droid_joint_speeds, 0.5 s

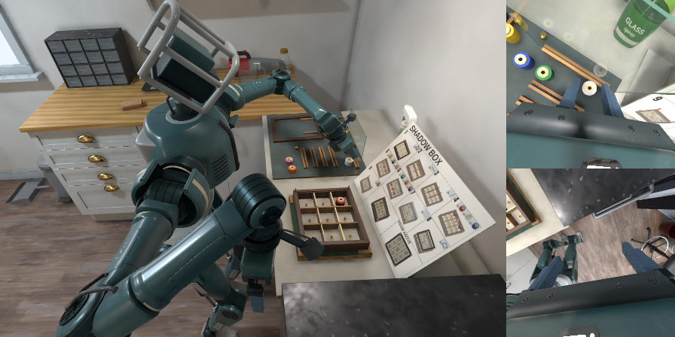R joints 169 80 -133 116 -63 115 -142, 298 -380 309, 0 1 -100, 0 -100 -1, 110. L joints 80 56 -91 107 -133 81 89, 537 313 69, 49 30 -82, 52 -85 0, 39. Torso joints 439. Base. Camera 355 -660 834, -16 73 -67, 98 17 -5

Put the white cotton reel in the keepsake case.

[0.00, 0.00, 0.00, 0.00, 0.00, 0.00, 0.00, 0.00, -0.13, -0.04, -0.05, -0.05, -0.15, -0.10, 0.09, 0.65, 0.000, 0.000, 0.000, 0.000]
